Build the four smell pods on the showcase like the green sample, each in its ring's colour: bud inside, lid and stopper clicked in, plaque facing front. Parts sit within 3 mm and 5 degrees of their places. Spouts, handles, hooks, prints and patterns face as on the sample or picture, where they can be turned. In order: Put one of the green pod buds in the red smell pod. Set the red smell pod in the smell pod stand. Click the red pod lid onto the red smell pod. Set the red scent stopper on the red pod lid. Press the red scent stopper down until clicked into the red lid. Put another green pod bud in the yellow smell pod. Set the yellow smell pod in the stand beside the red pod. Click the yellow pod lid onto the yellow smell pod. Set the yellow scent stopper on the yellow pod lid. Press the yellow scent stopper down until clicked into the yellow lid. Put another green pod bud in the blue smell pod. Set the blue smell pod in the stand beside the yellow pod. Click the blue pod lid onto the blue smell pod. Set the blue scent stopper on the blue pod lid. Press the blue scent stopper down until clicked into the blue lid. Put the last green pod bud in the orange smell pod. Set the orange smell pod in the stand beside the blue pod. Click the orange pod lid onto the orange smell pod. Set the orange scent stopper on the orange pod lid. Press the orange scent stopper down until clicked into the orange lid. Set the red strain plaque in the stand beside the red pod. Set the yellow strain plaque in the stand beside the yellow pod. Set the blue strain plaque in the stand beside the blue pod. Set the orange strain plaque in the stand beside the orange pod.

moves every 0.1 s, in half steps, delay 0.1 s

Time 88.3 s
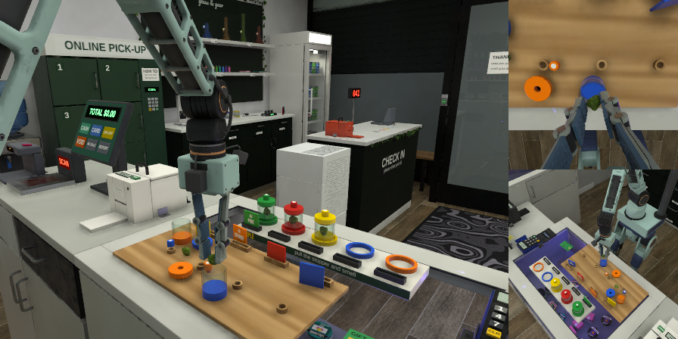C514 R481577400500600500590500456023e461458329

R500502500
R501506503
R501514503
R501518503
R500520500
R500516500
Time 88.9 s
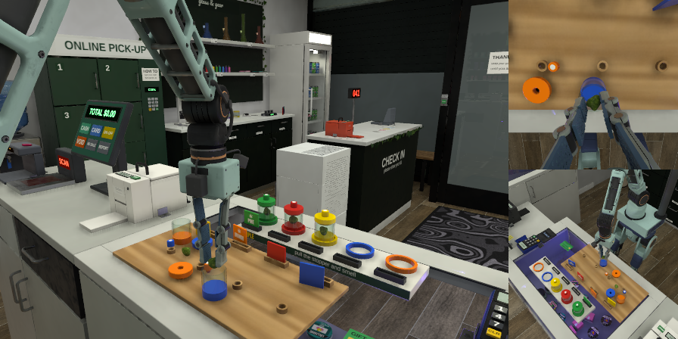C514 R482579400500600500590500456023e462459330

R500512500
hold
R501502498500500500509
hold
hold
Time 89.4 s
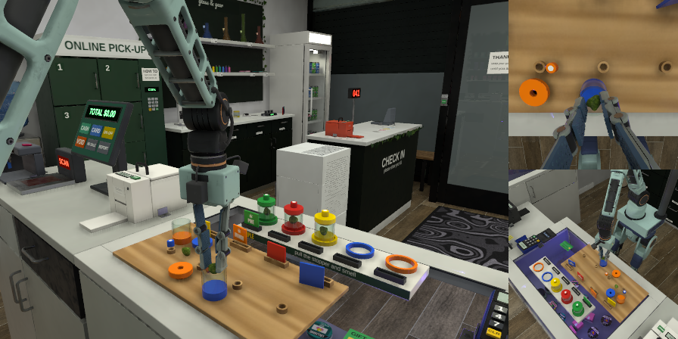C514 R482582400500600500590500456027e463460331

hold
R500498500501500498500
R500494500507500497500
R500488500513500494535
R499484497522500490500
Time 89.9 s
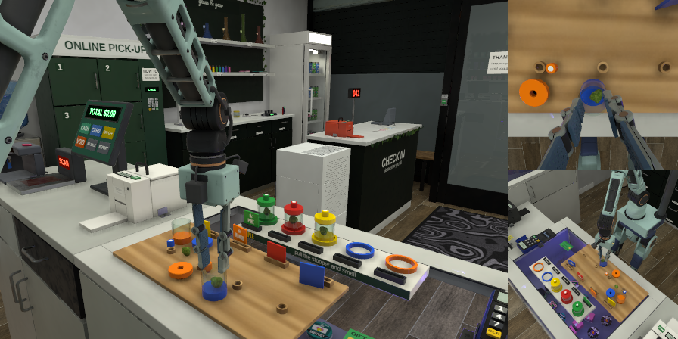C514 R482582400501600502590500456032e462459330

R498486496526500488500
R496488495527500486500
R496490495523500488500
R498494496513500494500
R501498498505500499500
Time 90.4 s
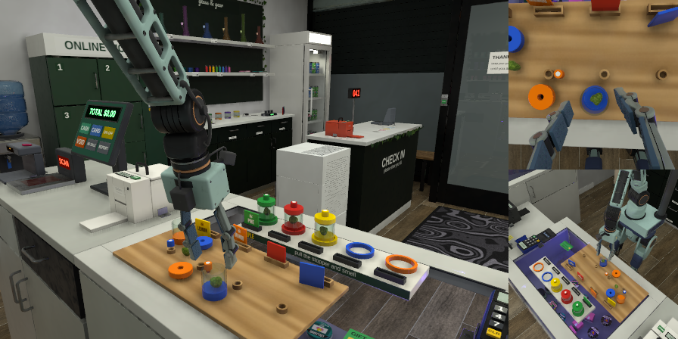C514 R481578399513596525590500456067e450453319

R502500501
R500500500500500500500
hold
hold
R501514503
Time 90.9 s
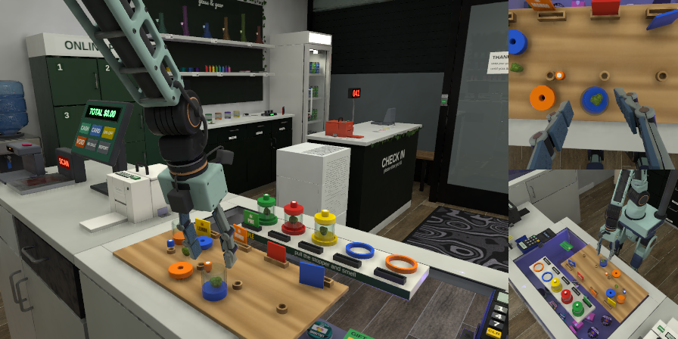C514 R481578399513596526590500456067e449453318

R501526503
R499540502
R500544500
R498538499
R500526500
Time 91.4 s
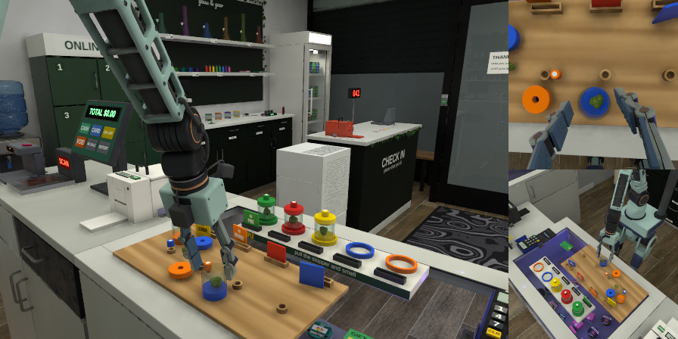C514 R481586399513596526590500456067e455455325

R500512500
hold
hold
R500498500500498500477
hold
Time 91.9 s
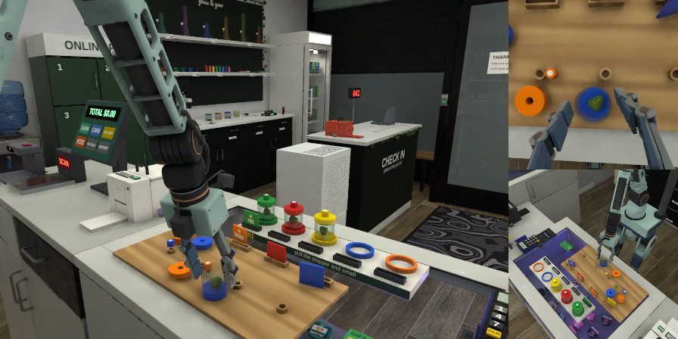C514 R481589399513596526590500456067e455456326

R500500500
hold
hold
hold
R500500500500502500494
hold
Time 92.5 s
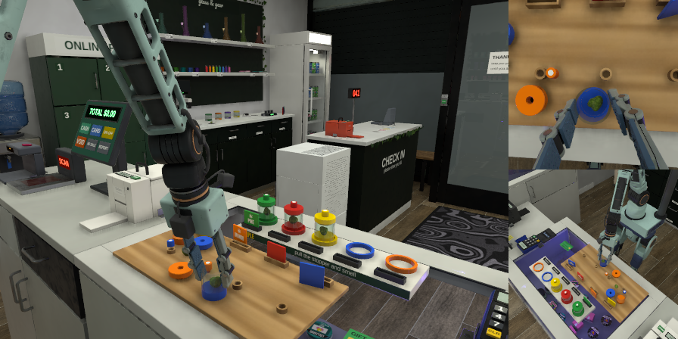C514 R481589399513596526590500456048e455455325

hold
hold
hold
R500488500
R503472502
R518454509500502500500
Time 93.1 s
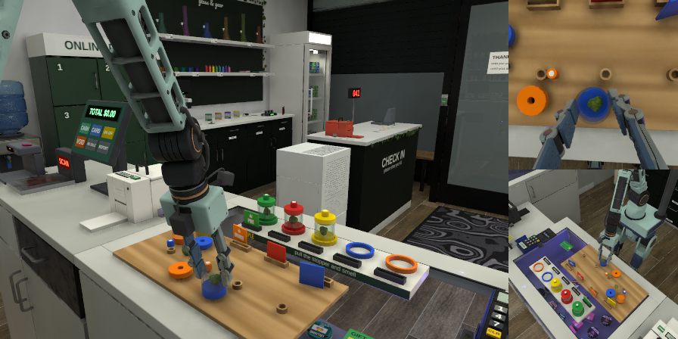C514 R481587399513596526590500456048e455455325

R537444516500506500500
R563454527500508500500
R585466537500510500500e545514511
R598482543500510500500e559524522
R601492542501510498500
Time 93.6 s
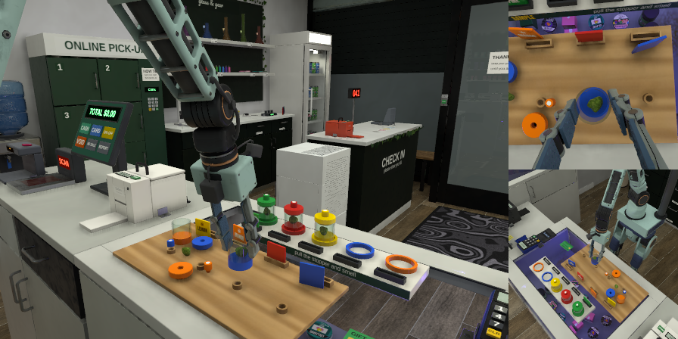C514 R500575407514596525586500449048e461457324

R598496543501510498500
R598498543501512498500
R602498543501512498500
R602498543501512498500
R601498542501510498500
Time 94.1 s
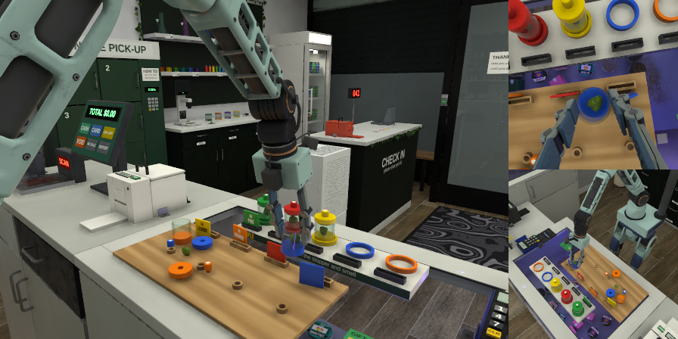C514 R527574419517596523580500440048e477467334

R600498544501510498500
R600500544501512498500
R600500544504512498500
R595504541504510498500
R583508536501508498500
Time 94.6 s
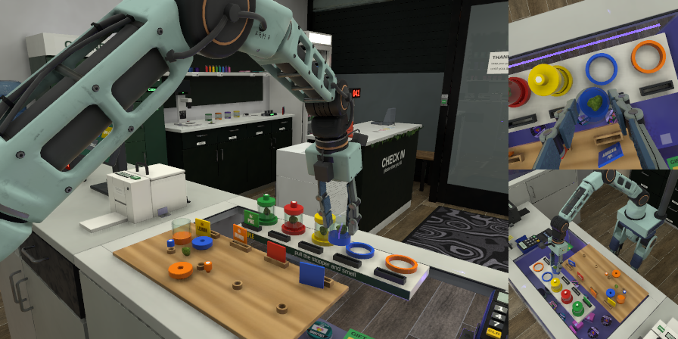C514 R553575430519596521574501433048e491485346

R559514526501506498500
R535514516502504497500
R515508507
R503500502501502498500
hold
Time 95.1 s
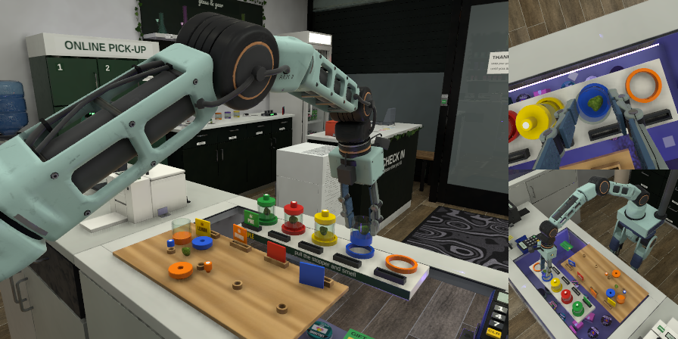C514 R562578434520596521572500430048e495494351

hold
R499512502
R499524502
R499528502
R499522502
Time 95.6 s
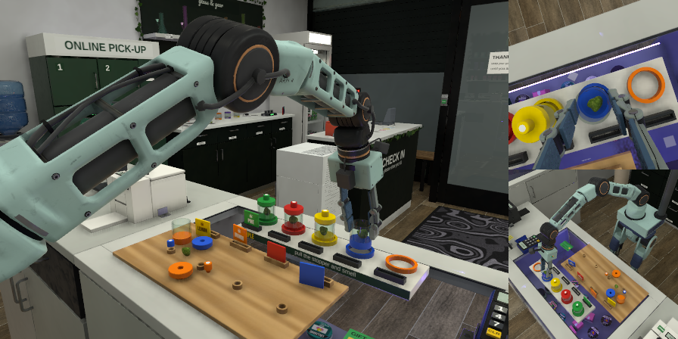C514 R562581434520596521572500430048e495495351

R500520500
R500518500
hold
hold
hold
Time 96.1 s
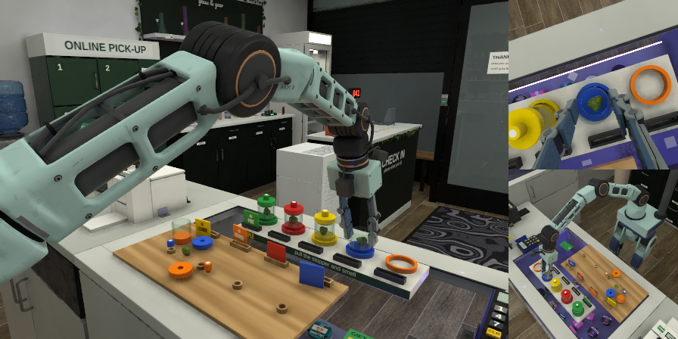C514 R562585434520596521572500430048e495496352

R500502500500500500515
hold
hold
hold
R500496500
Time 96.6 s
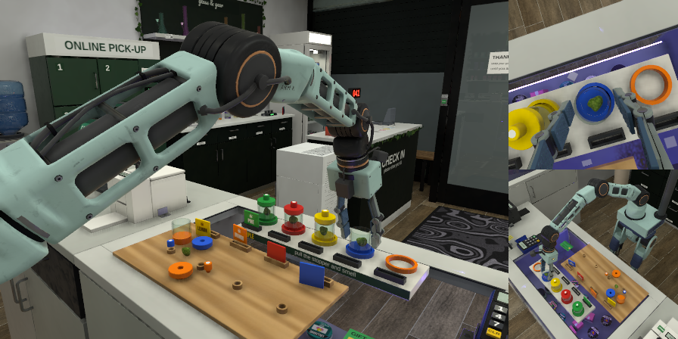C514 R562585434520596521572500430064e495497352

R500482500
R500464500
R497452501500498500500
R489448503500496500500
R458454507499486502500e487468483
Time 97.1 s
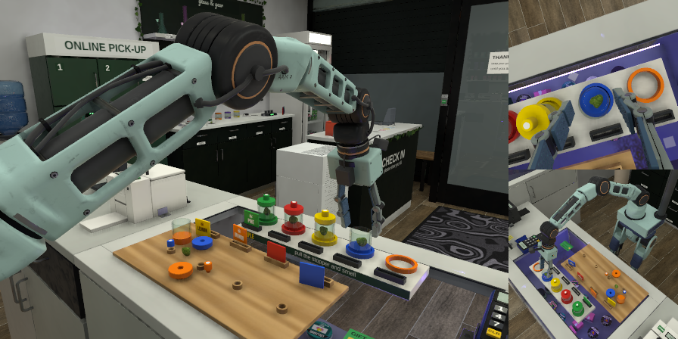C514 R561577434520596521572500431063e494494351

R422462514500474500504
R399484516500468500500
R391502518500468500500
R390514520499468502500
R390514520499466502500
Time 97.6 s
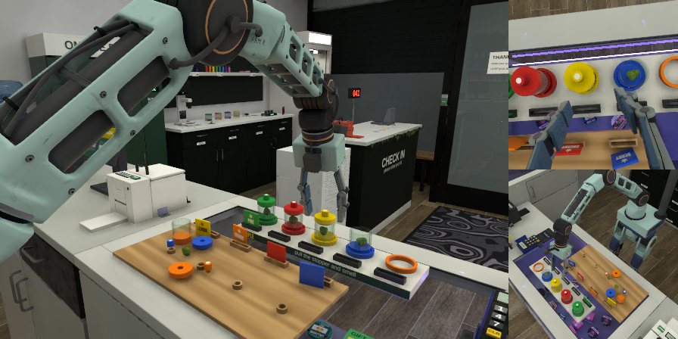C514 R535572439514596526588500453068e486481346

R391516518499466502500
R391516518499466502500
R391518518499468502500
R390516520500466500500
R388516519500466500500e488494504
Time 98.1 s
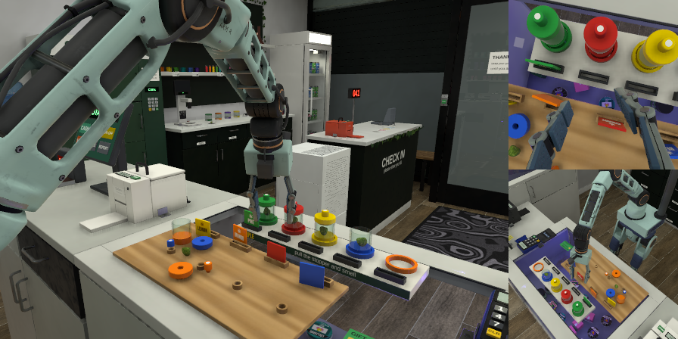C514 R509576443506596528598500480067e481476345

R391516518499468502500e489498507
R394518518501468503500
R393520519501466503500
R401524517500468500500
R415528514500472500500
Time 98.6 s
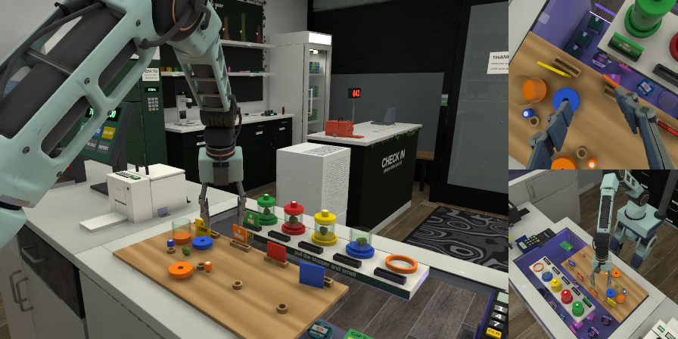C514 R477582449497596529599500513067e476476350

R438530509499480502500
R467526504499488502500
R487516502502494501500
hold
hold
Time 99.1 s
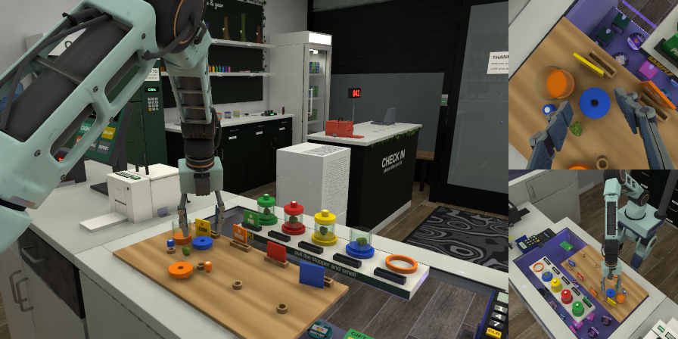C514 R468588450493596528597500524067e475478353

hold
R503508499
R501518498
R500526500
R498528499
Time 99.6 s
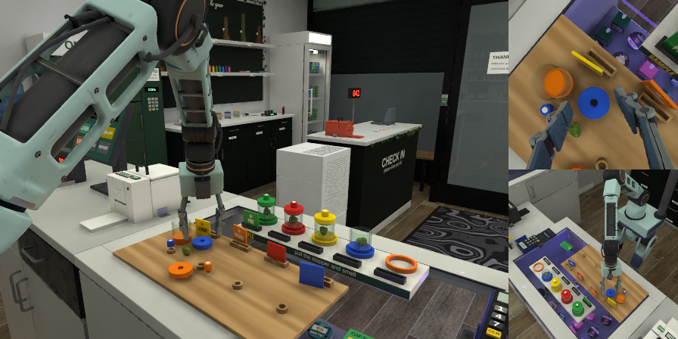C514 R468591450493596528597500524067e476479354

R498524499
R500516500
hold
hold
R500500500500500500473
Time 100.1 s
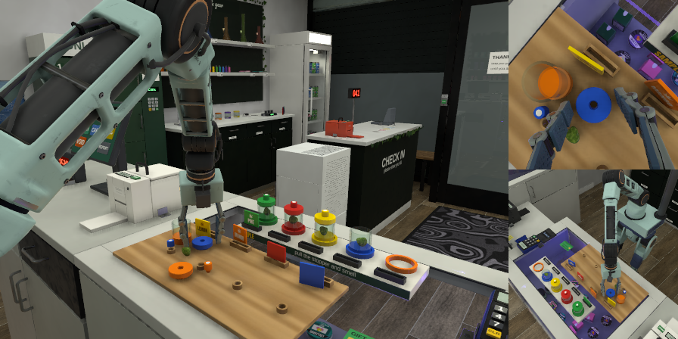C514 R468594450493596528597500524068e476480355

hold
hold
hold
hold
hold
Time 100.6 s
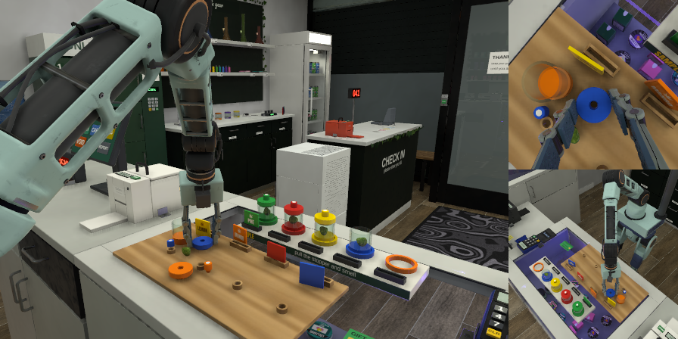C514 R468594450493596528597500524050e476481355

hold
hold
R501488498
R503472499
R515452498498508499500
R535442496498516499500
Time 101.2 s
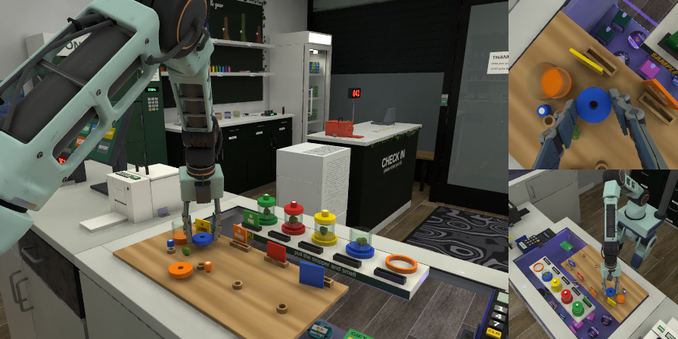C514 R469589450494596528598500522050e475478353

R562444491499522502500
R585454486500528500500
R601466484500532500500
R601476484500530500500
R604482483500530500500e524504484
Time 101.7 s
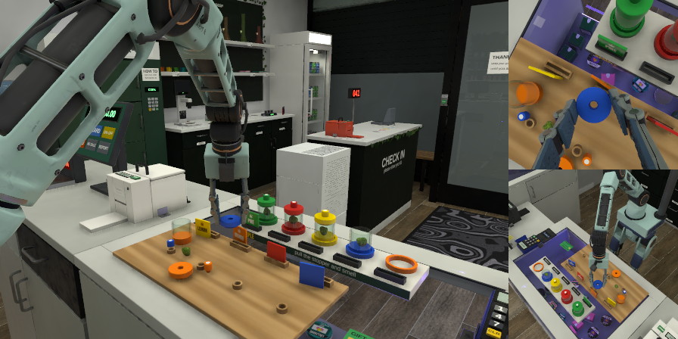C514 R489578446500596529600500499050e476474347

R606484482500532500500
R606484482500532500500
R603484485501530498500
R606484482499530497500
R606484482499530497500
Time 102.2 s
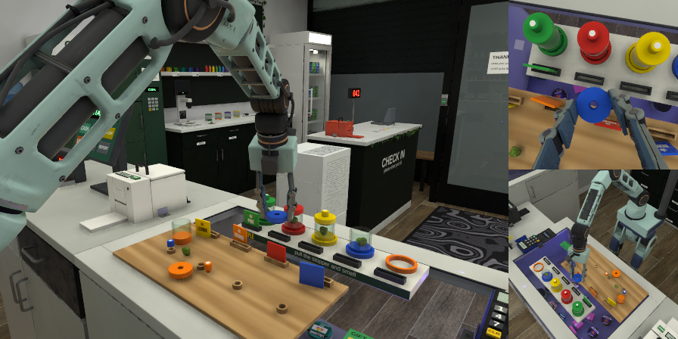C514 R520573441509596527595500468050e483477345

R603484485500532500500
R604484483500532500500
R609486482501532498500
R606490482501530498500
R595498485501528498500
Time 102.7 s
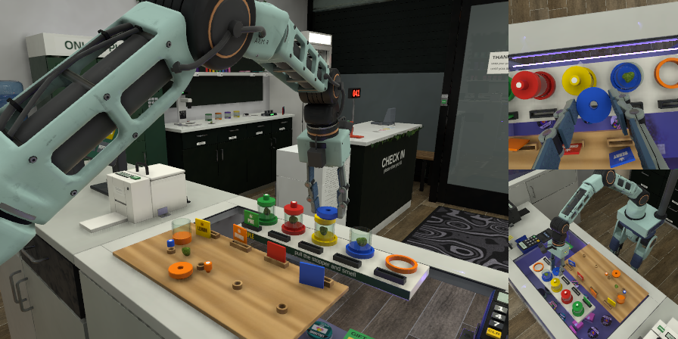C514 R549569436516596524582501442050e490486348

R585508486499526497500
R556518492499518497500
R531522495500512500500
R511514497500506500500
hold
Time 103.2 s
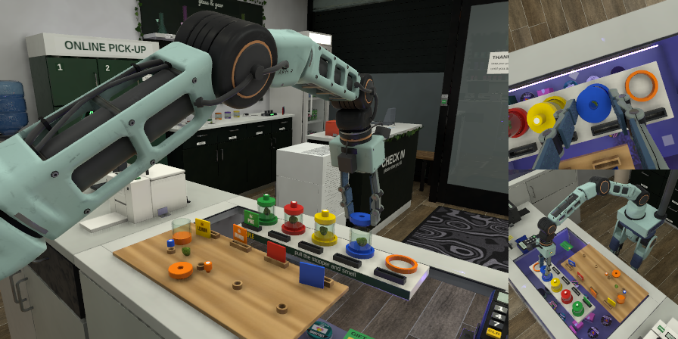C514 R562572434519596521572501431050e494494351

hold
hold
R499512502
R499524502
R499528502
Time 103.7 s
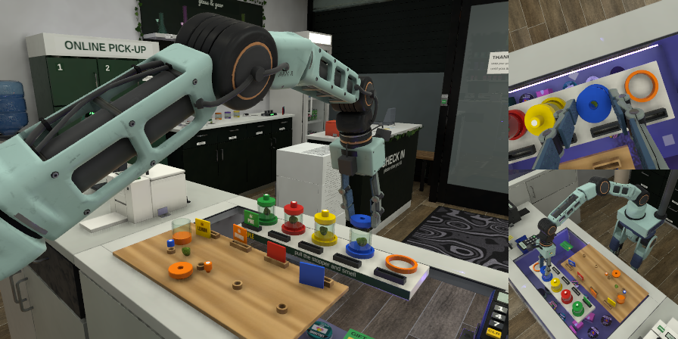C514 R562574434519596521572500431050e494494351

R500524500
R498526499
R500530500
R498540499
R498548499e510516499
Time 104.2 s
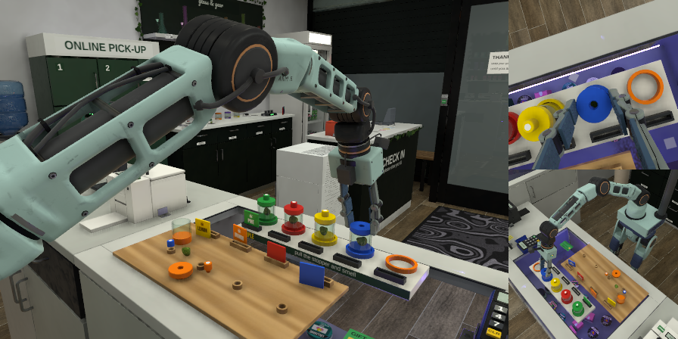C514 R562578435521595522572500431050e495495352

R500548500e512518500
R500546500e508518502
R500532500
R500516500
R500502500496500502500
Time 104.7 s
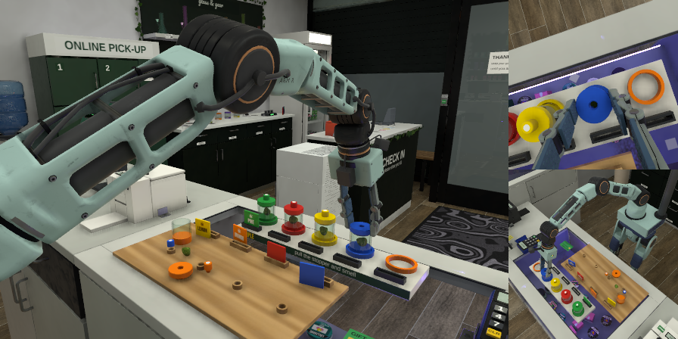C514 R562578435521595522572501430050e496495351

R498492499
R498490499
R500490500
hold
hold
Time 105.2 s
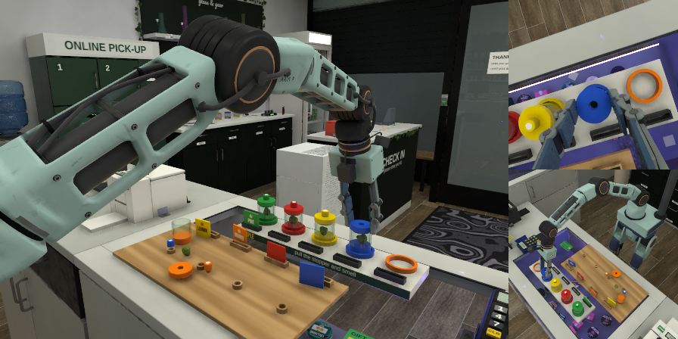C514 R562577434520596521572500430050e495495351

hold
hold
R500504500
R502510501500500500517
hold
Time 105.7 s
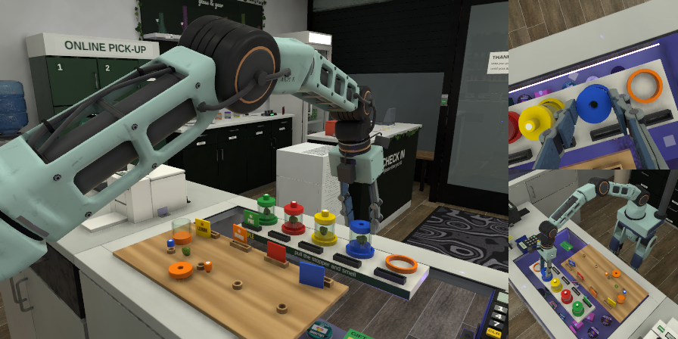C514 R562578435520596521572500430050e495496351

R500502500
hold
R500498500
R500488500
R496476500
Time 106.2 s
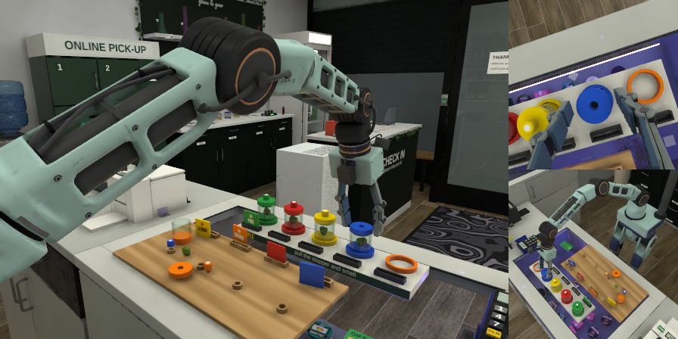C514 R562577435520596521572500430067e495495351

R477464503
R452462506
R422466509500498500500
R399476512500496500466
R391484514
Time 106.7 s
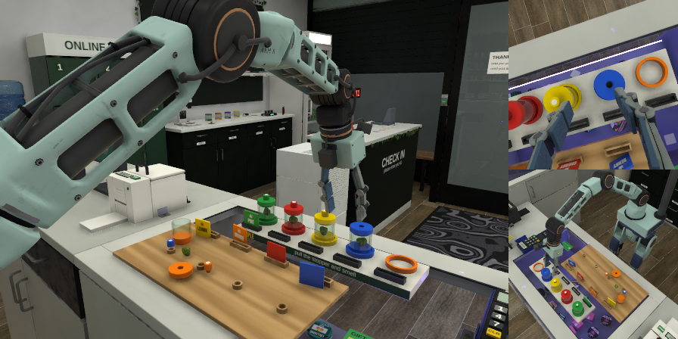C514 R550569436520596521572500431067e489487349

R390488513
R388492512499498502500
R390492513499496502500
R388492515
R391492514500498500500e456474495
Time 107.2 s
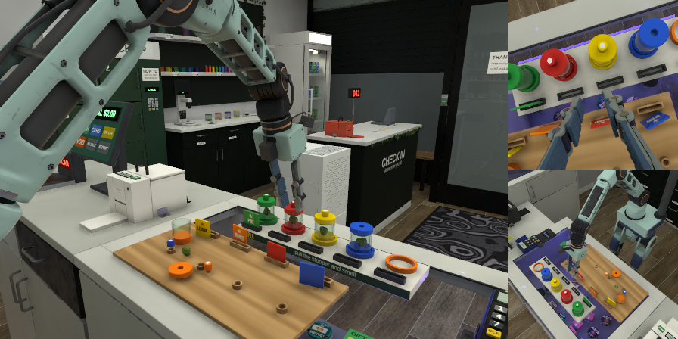C514 R516566440520596522574500433033e472471347

R390492513500496500500
R390492513
R387492513499498502500
R387494513499498502500
R392492512
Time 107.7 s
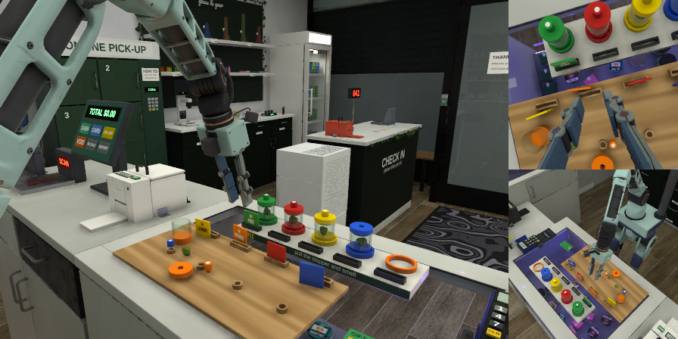C514 R486564443519596522575500434033e459466347

R390494513500496500500
R390500513
R391510514
R404536512499498502500
R419564510499496502500
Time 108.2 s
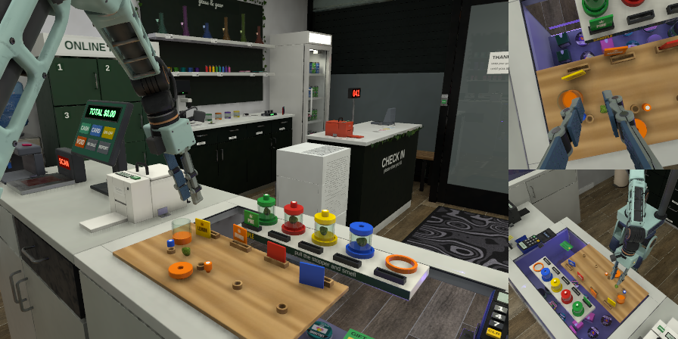C514 R457566447519596523577500436033e448465350

R444582508
R465586504500498500500
R486570501
R496546500502498501500
R498522499
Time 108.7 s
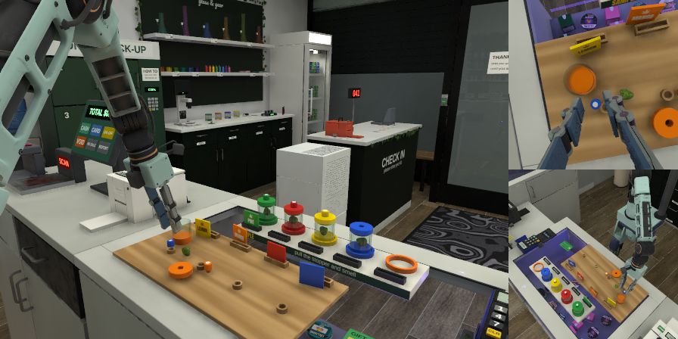C514 R448585448519596523578499437033e445471359

hold
hold
hold
R501508498
R501516498e509506508
R500524500
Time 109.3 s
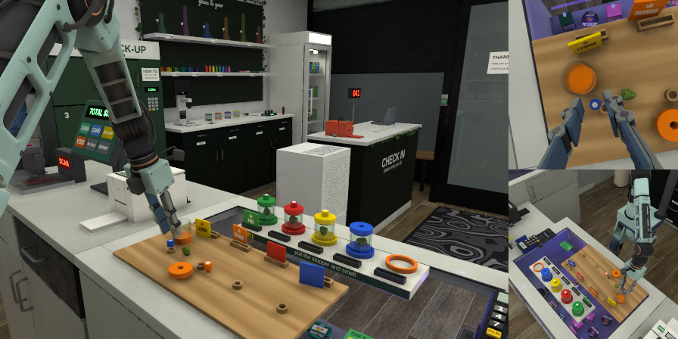C514 R448587448518596523578500437033e445471359

R500526500
R500522500
R500516500
R500508500499500502500
hold
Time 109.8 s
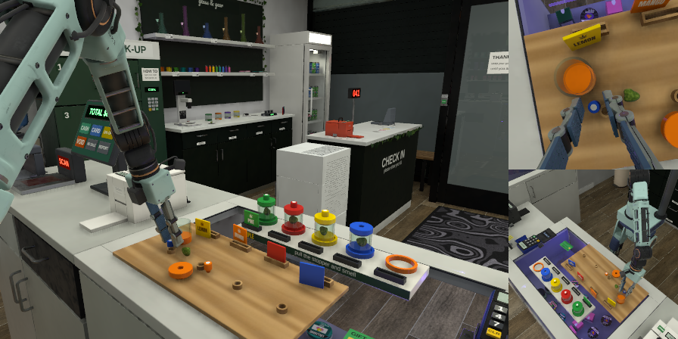C514 R448593448518596523578500438033e446473362

R500498500500500500500
R498500499500500500476
hold
R500500500
hold
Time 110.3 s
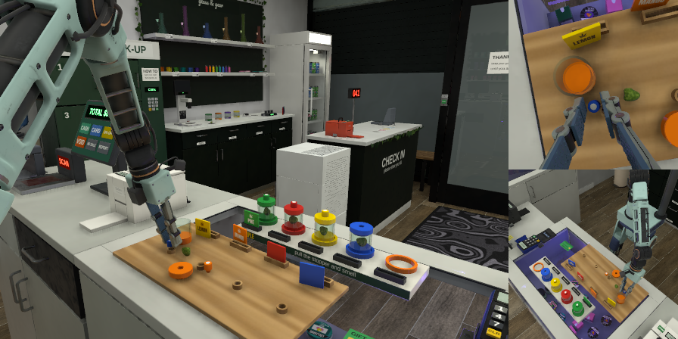C514 R448593448518596522578500437019e447473362

hold
hold
hold
hold
R500488500
R503472499
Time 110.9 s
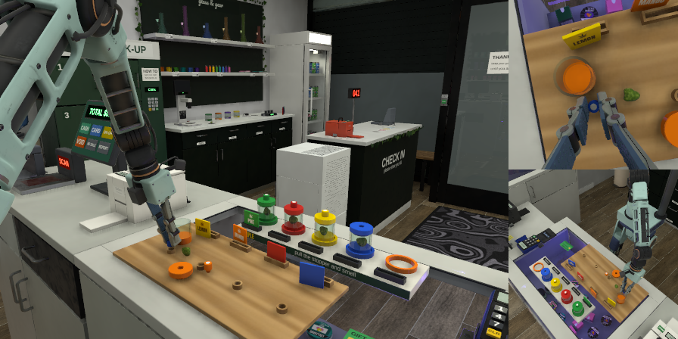C514 R448592448518596523578500437016e447473362

R513454498
R525442497
R552440494500502500500
R577446493
R592464490500502500500
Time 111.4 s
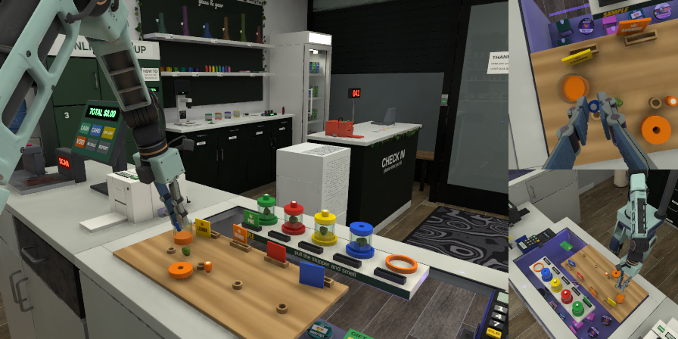C514 R456579447518596523578500437016e449469356

R598478489500504500500
R603486488
R602490489499502497500
R605490489499504497500
R602492489
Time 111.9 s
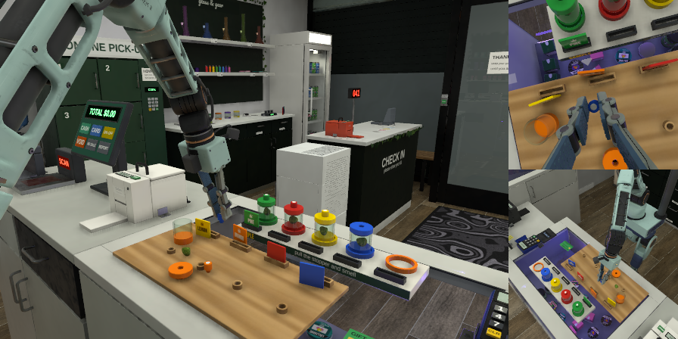C514 R487573443519596522576500435016e461468350

R602492489
R602492489501502498500
R601492488501504498500
R603490488
R603490488500502500500e551526493
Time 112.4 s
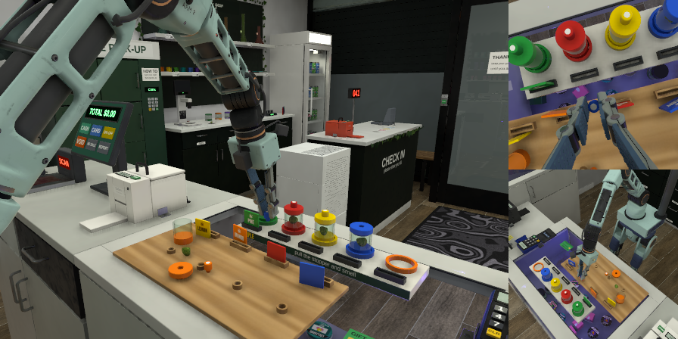C514 R515571440520596521575499433016e472472348

R602490489502504501500
R602492489
R602492489501502498500
R602492489499502497500
R602492489499504497500
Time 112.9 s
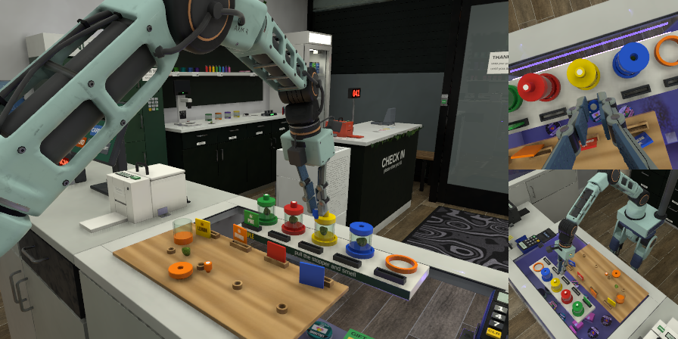C514 R540569437520596522573500432016e483479348

R595494490
R585496491501502498500
R562498493
R537502497
R517502499
